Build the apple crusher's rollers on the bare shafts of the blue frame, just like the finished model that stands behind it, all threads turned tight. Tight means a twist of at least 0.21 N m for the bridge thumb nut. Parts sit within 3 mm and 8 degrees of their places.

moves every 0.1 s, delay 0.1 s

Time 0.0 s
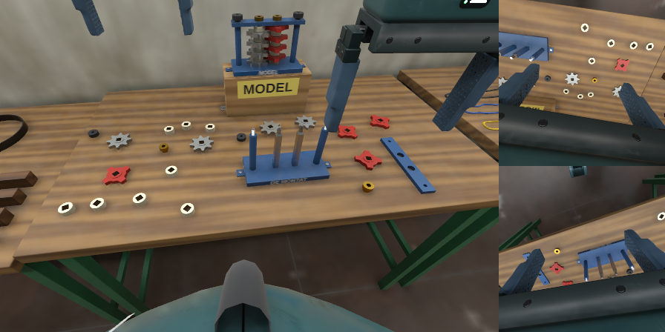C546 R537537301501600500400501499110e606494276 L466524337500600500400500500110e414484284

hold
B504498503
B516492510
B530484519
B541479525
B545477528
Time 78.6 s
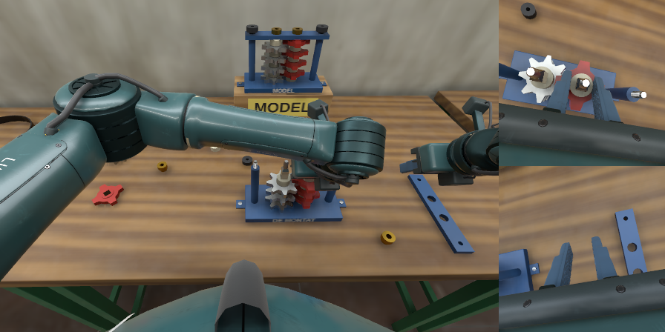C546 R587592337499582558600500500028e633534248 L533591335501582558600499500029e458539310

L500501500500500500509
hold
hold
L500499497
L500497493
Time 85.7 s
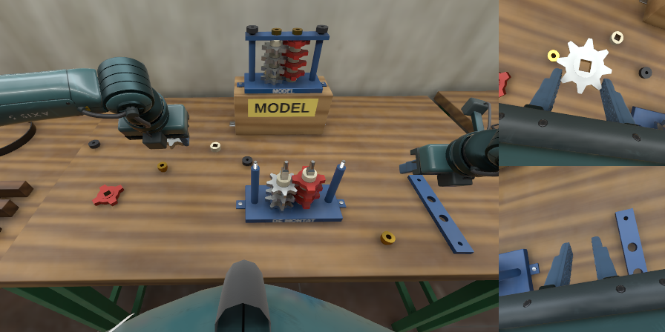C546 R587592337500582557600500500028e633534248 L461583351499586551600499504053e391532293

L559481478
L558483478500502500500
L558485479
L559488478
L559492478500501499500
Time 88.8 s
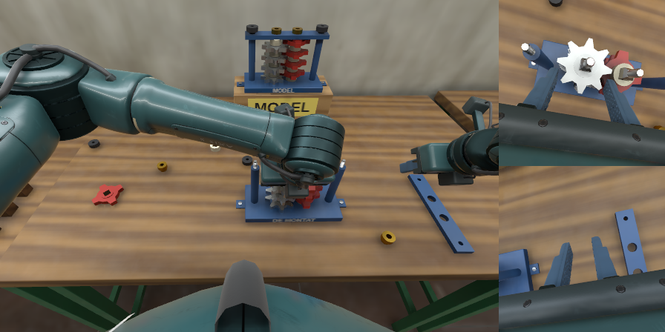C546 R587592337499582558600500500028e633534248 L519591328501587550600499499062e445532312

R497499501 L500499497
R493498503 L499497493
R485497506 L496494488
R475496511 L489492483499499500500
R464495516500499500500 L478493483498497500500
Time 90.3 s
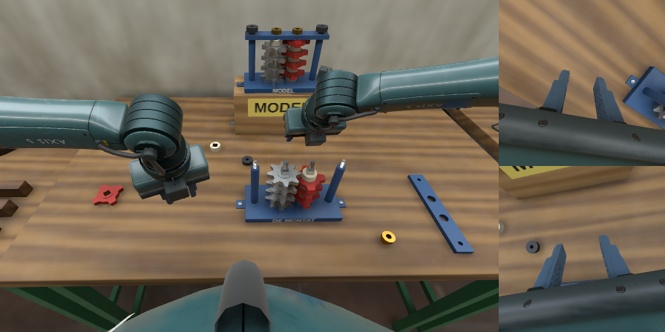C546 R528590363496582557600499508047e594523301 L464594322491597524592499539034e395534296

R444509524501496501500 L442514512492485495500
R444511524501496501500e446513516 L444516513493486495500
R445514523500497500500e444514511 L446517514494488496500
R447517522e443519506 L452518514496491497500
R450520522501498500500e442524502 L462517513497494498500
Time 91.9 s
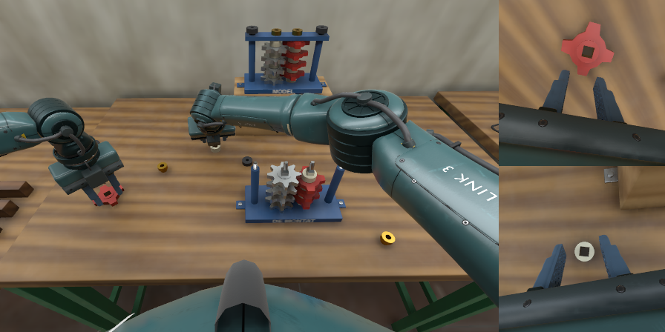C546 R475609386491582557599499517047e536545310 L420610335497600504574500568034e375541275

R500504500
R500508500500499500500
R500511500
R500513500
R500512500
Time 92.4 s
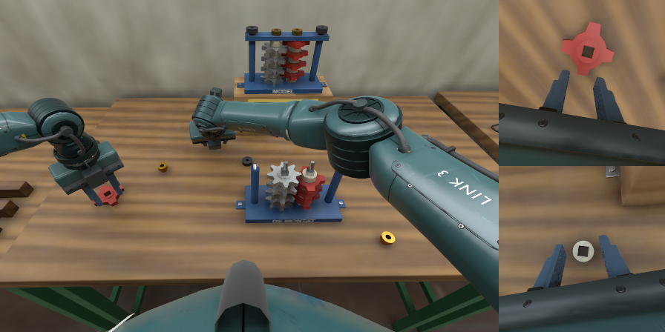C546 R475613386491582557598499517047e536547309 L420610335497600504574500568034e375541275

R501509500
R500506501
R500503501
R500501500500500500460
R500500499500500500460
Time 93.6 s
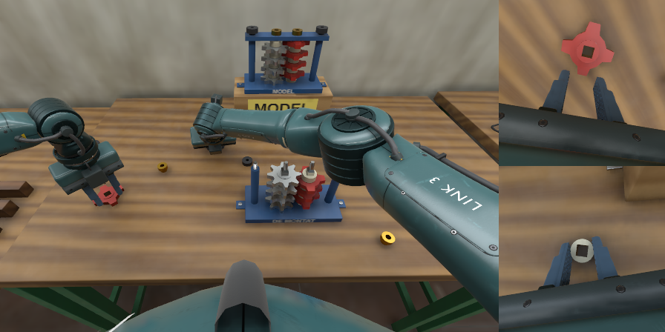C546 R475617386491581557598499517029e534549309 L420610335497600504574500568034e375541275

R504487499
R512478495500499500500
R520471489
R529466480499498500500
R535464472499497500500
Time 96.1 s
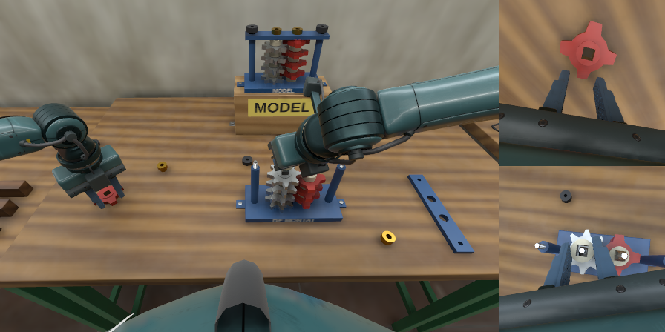C546 R518583334482582555595500532029e600518297 L420614335497600504574500568034e376542275

R500512500 L500510500
R500509500 L500505501
R500505500 L500502500
L500501500500500500466
hold
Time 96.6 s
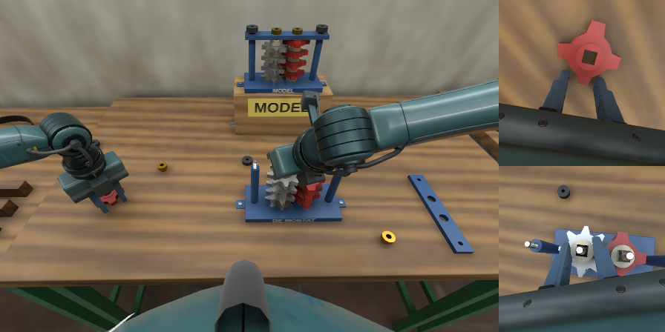C546 R518588334482582555595500532029e599521298 L420617334497600504574499568033e376543275

hold
hold
hold
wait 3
R500501500499500500510
hold
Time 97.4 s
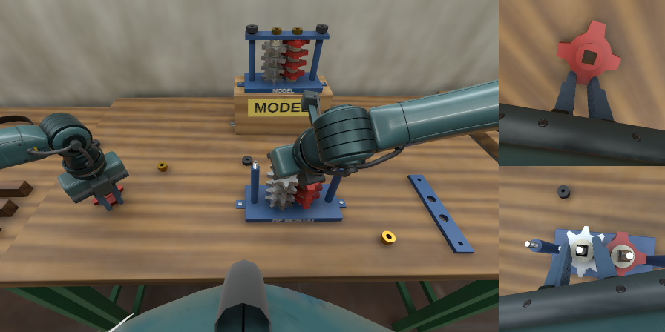C546 R518588334482582555595500532029e599521298 L420617335497600504574499568017e376544275

R500500500
hold
R501499497 L501497500
R503497492e502495497 L502492500
R507494484 L507485500
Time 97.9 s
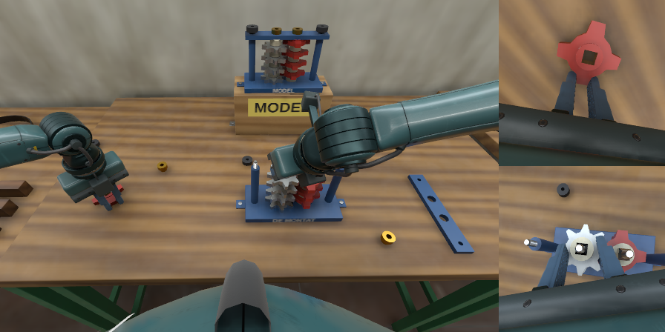C546 R519588333482582554595500532039e600521298 L420617334497600503574500568017e376543275

R513491475500501499500 L515477499500501500500e502489505
R522492474498502499515 L527470498500503500500
R533495479497503499500 L537465498500506500500
R545500488496504499500e538503463 L545464497500508500500
R556506497495505498500e542508454 L549464497500510500500
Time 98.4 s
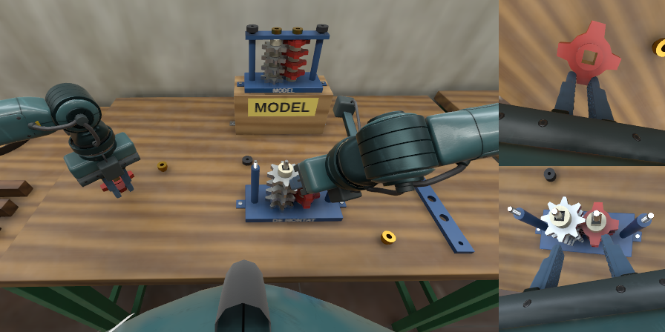C546 R530584322485584552596500529054e609519290 L434602333498600504578499563017e379538280

R562511505493507498500e540515450 L552466497500511500500
R565515510492508498500e533518451 L554468496500512499500
R565517511491508498500e524517456 L556471496500513499500
R564518511491508498500 L556473497500514500500
R564520510491508498500 L558476497500514500500
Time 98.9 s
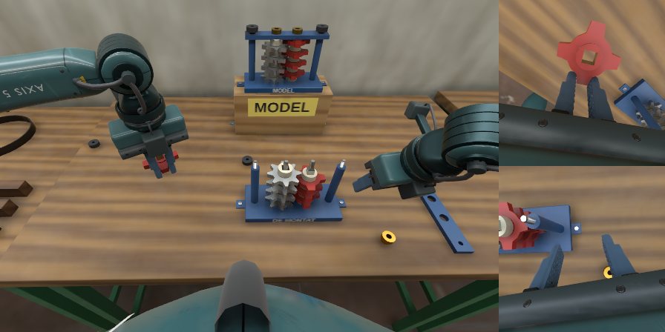C546 R564591325493591541599500516054e628526264 L462584331499600505590499544017e393531294

R564521509492508499500 L559479496500514500500
R562521507493507499500 L559482495500514500500
R560522504493507499500 L560485496500514499500
R555521501494505499500 L561489496500513499500
R546519499496504499500 L562492496500512500500
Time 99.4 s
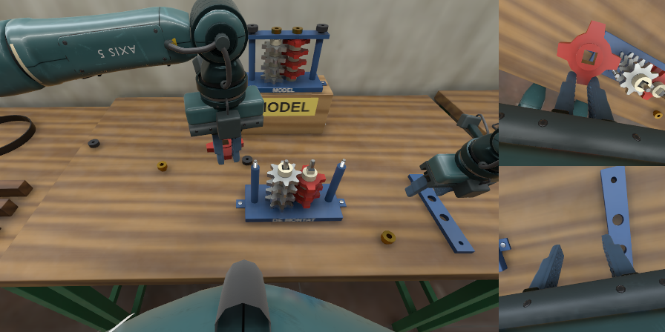C546 R597603329499596528600500502054e632534250 L494574328500600504598500519017e418526308

R533515498 L561496496501511500500
R519511498 L559501496501510499500
R510507498 L553506496501507499500
L543509497501505499500
L530510499
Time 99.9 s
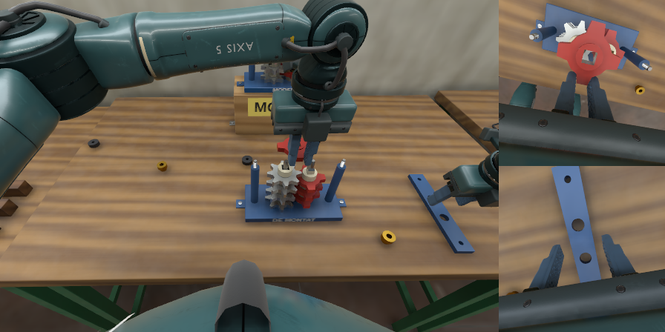C546 R610609328500597526600500500054e633536245 L526574325500600504600500502017e449524311

R499500500 L517509500500501500500
L508506500
L503503500
hold
hold
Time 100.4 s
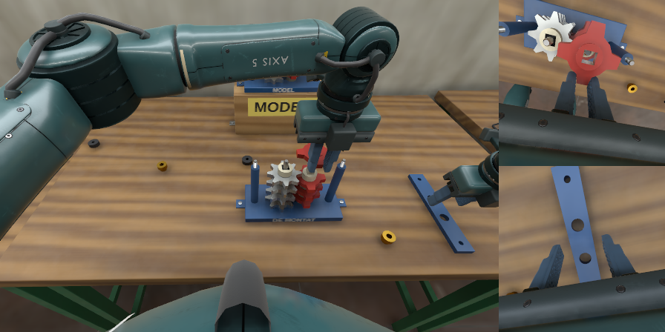C546 R610609328500597526600500500054e633536245 L533578324500600504600500500017e458526310

hold
R499502500 L500505500
R499504501 L500511499
R499508500 L500514499
R500511500 L500514500
R500513500 L500515500
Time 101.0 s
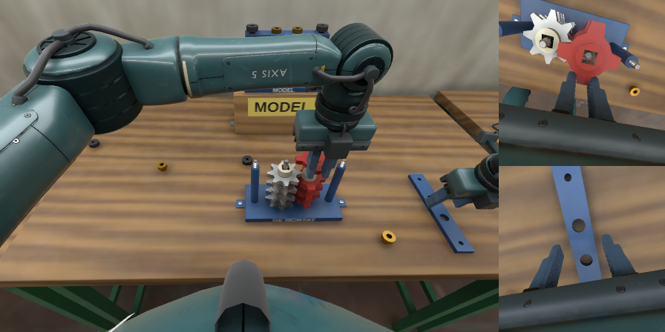C546 R609613328500597526600500500054e633536246 L533583324500600504600500500017e458529310

R500513500 L499514500
R500510500 L499512500
R500505500 L500509500
R500502500 L500505500
R500501500500500501460
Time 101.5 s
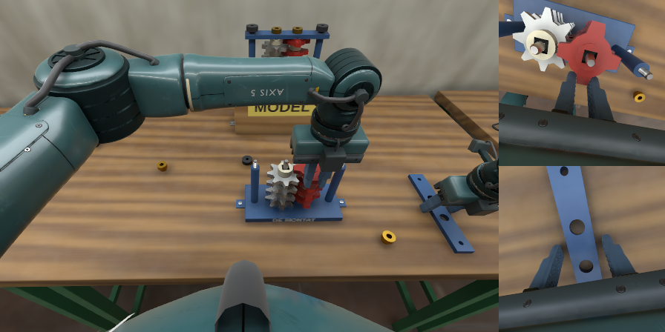C546 R609617328500596526600500500054e633537248 L533589324500600504600500500017e458532310

R500500500499500501460
R500500500499500500460
R500500500500500500460
hold
hold
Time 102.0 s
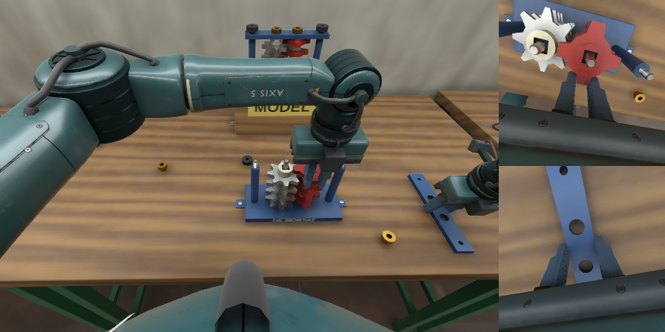C546 R609617328499597525600501500036e633537248 L533589324500600504600500500017e458532310

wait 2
L500500500500500499511
hold
L500500500500500500500
hold
R500498500 L500497500
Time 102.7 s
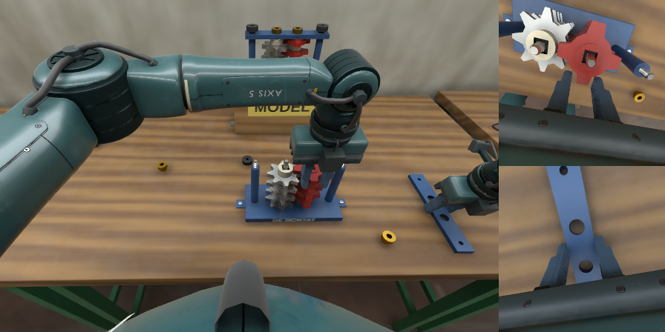C546 R609617328499597525600501500036e633537248 L533589324501600504600499500028e457532310

R500493500 L500491500
R497484501 L499482502
R493475501500497500500 L496473504501500500500
R486467501500493500500 L488470509502500500500
R476460502500487500500 L478474516503500500500
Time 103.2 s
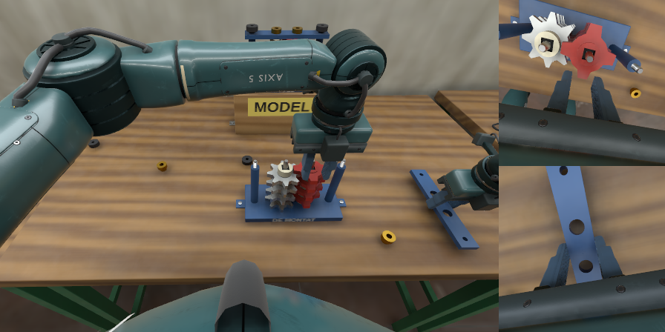C546 R608611328499597525600500501036e633536246 L532581325501600505600499500028e457528310

R467457503500481500500 L467483524503500500514
R460457504500476500500 L456494530505500500500
R456459503500472500500 L448504533506500500500
R452462503500469500500 L444511533507500500500
R450466503500467501500 L443516532508500500500
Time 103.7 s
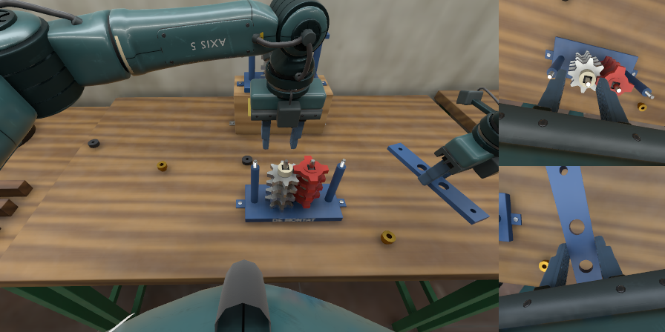C546 R588587329489597523590500544036e631531254 L510575341501599514600499500042e434525311

R448470503500466501500 L443519530509500501500
R446475503500465501500 L443521527509500501500
R444479503500466500500e481480538 L443523525509500500500e455509485
R443484502500468500500e476479539 L443525522508500500500
R442489502501469501500 L442527520508500500500
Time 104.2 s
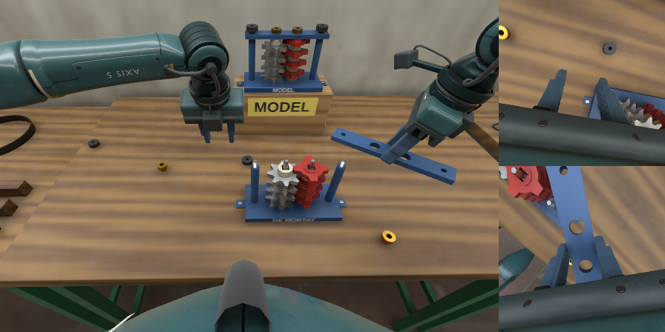C546 R559573331478597511546500589036e622522273 L479586356501595531600499499042e409531304

R443496502500472501500 L442528517507501500500
R446503503500477500500 L444528514506500501500
R452508503500483500500 L450526509505500501500
R462511502500488501500 L458524505504500500500
R475512501500493501500 L470519502503500500500
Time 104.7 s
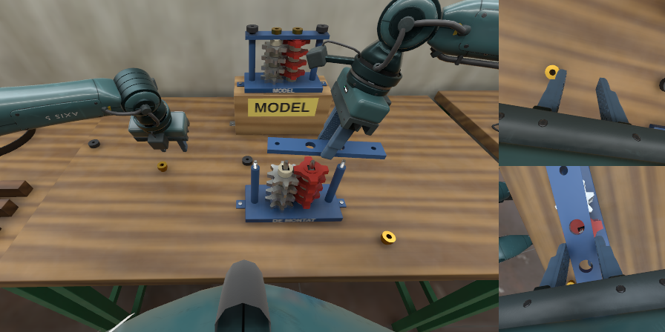C546 R533573332475597501506500600036e609519290 L452600364501591540600499499042e394537295

R486510500 L482514501
R494506500e496499503 L491508500
R499503500501500500500e499497500
R500500500
hold
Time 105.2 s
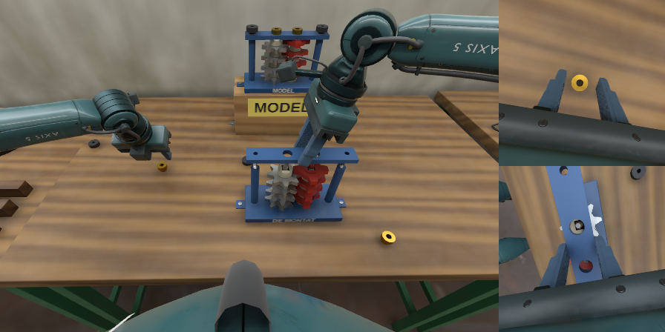C546 R525578333475597500499500600036e603520295 L442607365501590543600499499042e388541291

hold
R500500500 L500501500
R500503500 L500502500
R500505500 L500504500
R500504500 L500505500
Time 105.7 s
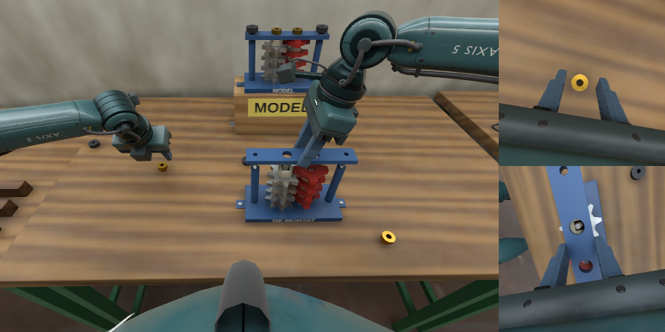C546 R525579333475597500499500600036e603520295 L443607365501590543600499499042e388541291

R500503500 L500505500
R500502500 L500505500
R500502500 L500506500
R500502500 L500506500
R500502500 L500506500
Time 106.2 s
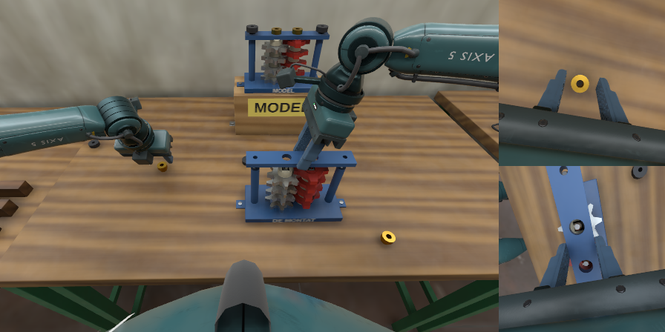C546 R525581333475597500499500600036e603521295 L443610365501590543600499499042e389542291

R501503500 L500506500
R500503500 L500506500e501499501
R500503500 L500505500
R500503500 L500503500
R500504500 L500504500
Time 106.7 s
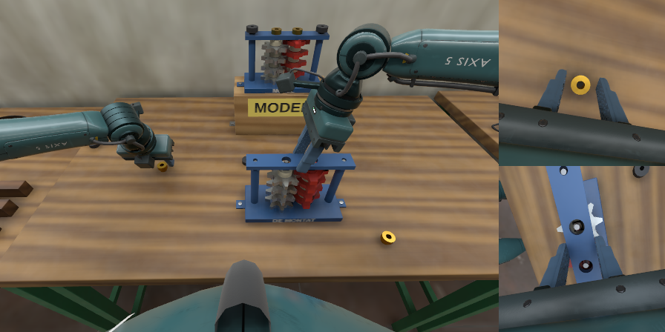C546 R525583333475597500499500600036e603522295 L443613365501590543600499499042e389543291

R500505500
R500506500 L500501500
hold
hold
L500500500500500500460
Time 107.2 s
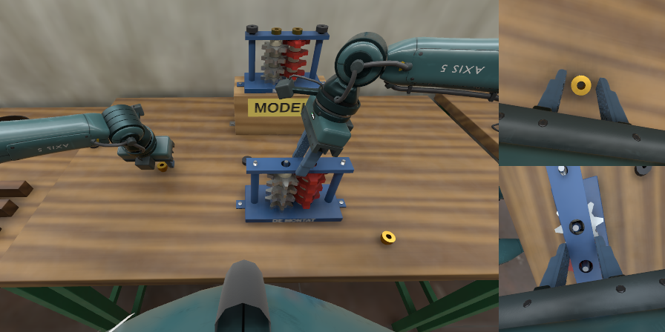C546 R525585333475597500499500600036e603523296 L443614365501590543600499499042e390543291

L500500500500500500460
L500500500500500500463
hold
hold
hold
R500500500500500500510
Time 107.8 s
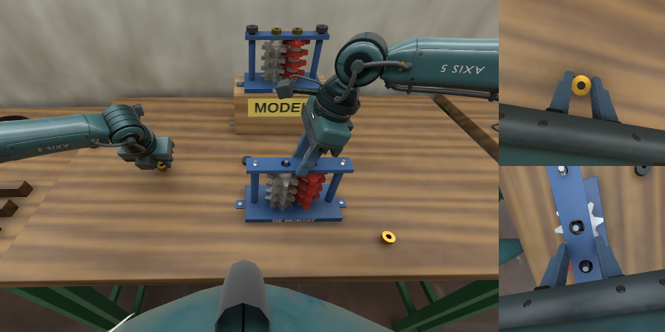C546 R525585333475597500499500600036e603523295 L443614365501590543600499499025e390543291

hold
hold
hold
R502499500 L501498500
R507497500 L502493500
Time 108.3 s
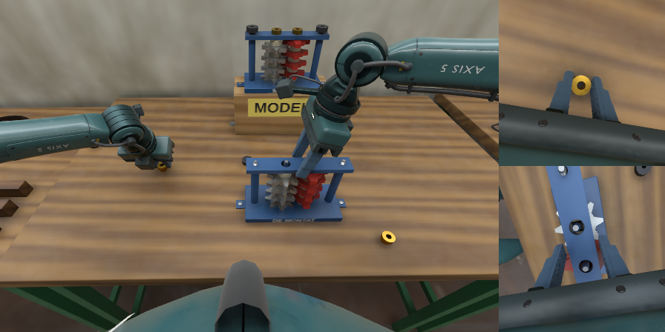C546 R525585333475597500499500600046e603523296 L443614365501590543600499499025e390543292

R514492499 L506487500
R524486497500503501500 L514481500500501500500
R533480494500507502496 L526475500500503500500
R542478488500512503500 L538470498500505500500
R546482482500516504500 L546468495500507500500
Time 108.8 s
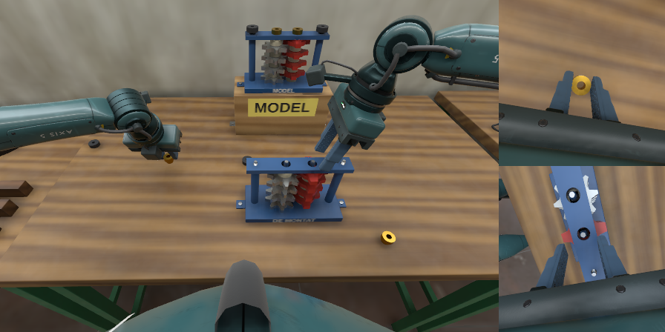C546 R537578331473596502506499600042e611522288 L451605365503590543600499496025e392540293

R545494477500519504500 L550468492500509500500e522484516
R542510475501521505500 L552469489500511500500e524482516
R540526474502524505500e529521439 L553470486500512500500
R537539475502525505500 L553472483499513500500
R531547478502523504500 L553472481500513500500
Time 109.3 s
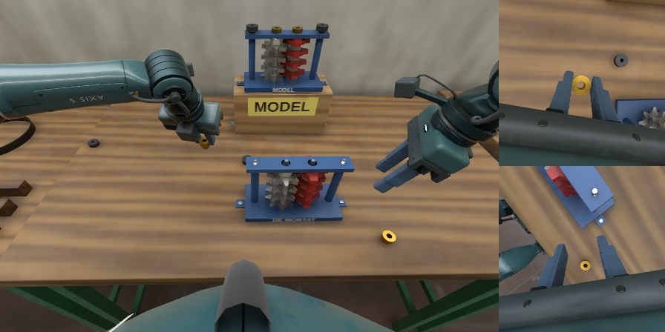C546 R560582318467593517545499589042e630530259 L479588358511590542597499477025e404532302

R526551481501520503500 L553475478500513500500
R519545486501514502500 L552476475500512500500
R513535490501508501500 L550478474500511499500
R507523494501504500500 L548482472500509499500
R503513497 L543487473500507500500
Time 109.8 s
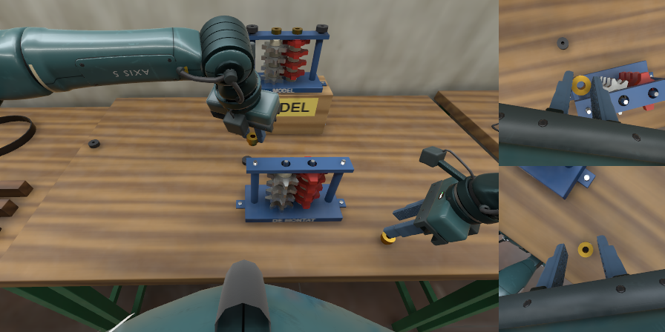C546 R570604310469591528567500574042e634538238 L506575345520590538590499456025e420525308

R501506499 L534495476500505500500
L524501482500503500500
L513506489
L506507495
L502504498500501499500
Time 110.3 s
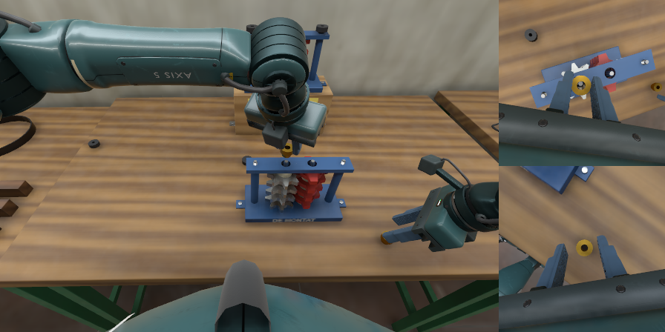C546 R571607309469591529568500574042e634538237 L520574334522590537587500450025e433524310

hold
hold
hold
R500501500 L500501501
R500502500 L499503501
R500503500 L499505500
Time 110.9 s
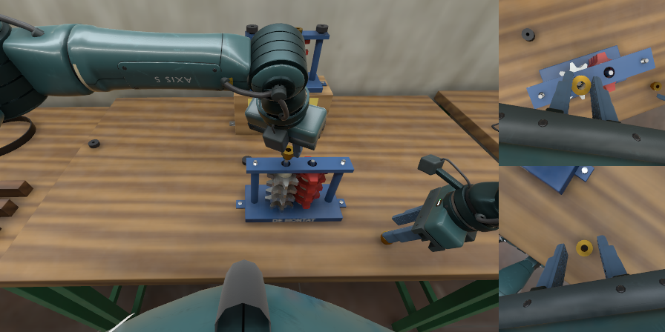C546 R571607309469591529568500574042e634538238 L520575334523590537586499449025e432524310

R500505501 L500505500
R500506501 L500504500
R500506500 L500503500
R500505499500500501500 L500502500
R500505499 L500502500
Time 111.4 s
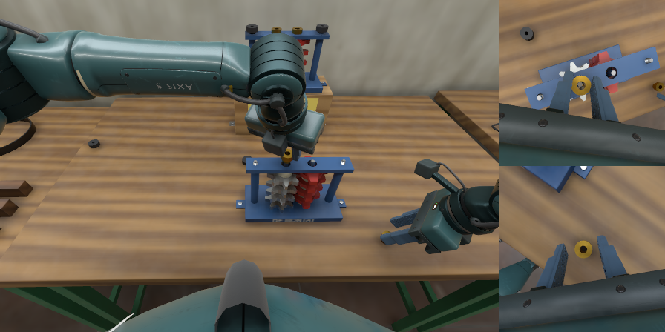C546 R571610310469591529568500574042e634538239 L520577334523590537586499449025e432525311

R500506500 L500503500
R500506500 L500503500
R500506500 L500502500
R500506500 L500503500
R500505501 L500504500
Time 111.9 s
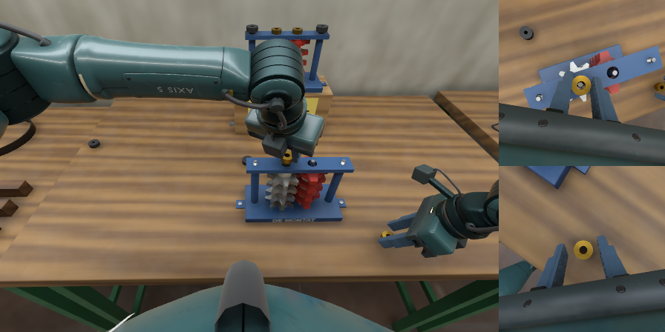C546 R571613310468590529568501574042e634539239 L520579334523590537586499449025e432526311

R500504501 L500505500
R500503500 L500505500
L500506500
L500504500
hold
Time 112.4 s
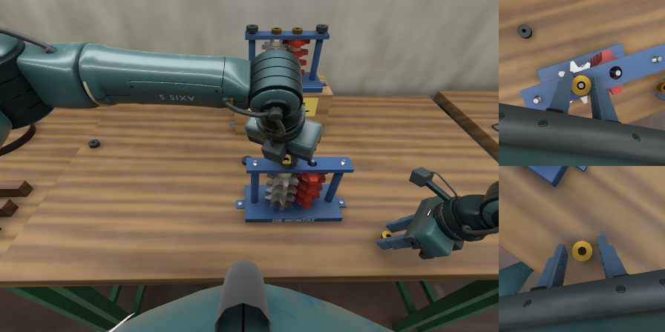C546 R571614310468590529568501574042e634539240 L520581334523590537586499449025e432528311

R500500500500500500460
R500500500500500500460
R500500500500500500464
hold
hold
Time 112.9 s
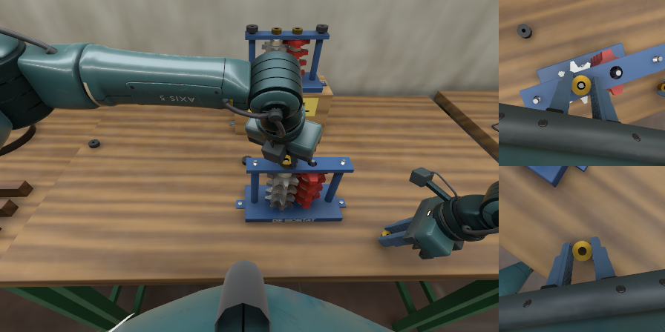C546 R571614310468590529568501574025e634539240 L520581334523590537586499449025e432528311

hold
L500500500500500500510
hold
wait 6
R499499500 L499500499
R499498500 L497498496
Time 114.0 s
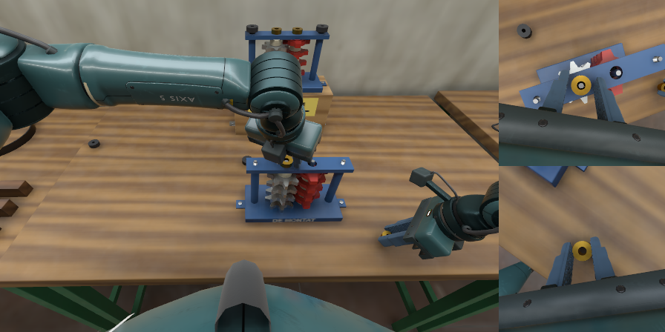C546 R571614310468590528568501574025e634539240 L520581334523590537586499449035e432528311

R500496500 L493494492
R500492500 L484489489500498500500e486488496
R499489500 L474485490500497500500e476486493
R498485501 L461484498500495500500e465491490
R496482502500501500500 L450485507501492500511
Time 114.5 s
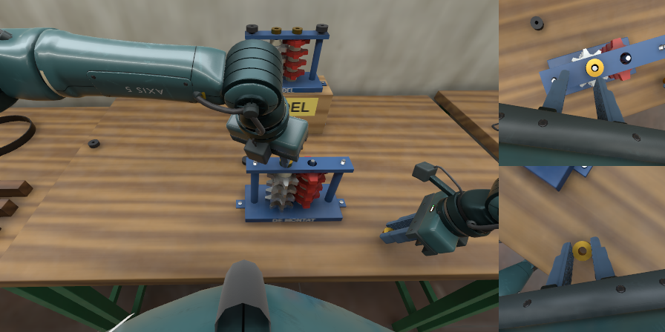C546 R570609310468590529568501574025e634538239 L508575331521590538588499453035e421523308

R493479503500502500500 L443488515501489499500
R489478503500502500500 L440493520501487499500
R484476505500503500500 L439497524502486500500
R481476506500504500500 L440500526502485500500
R479476508500505500500 L440503527502483500500e467503477
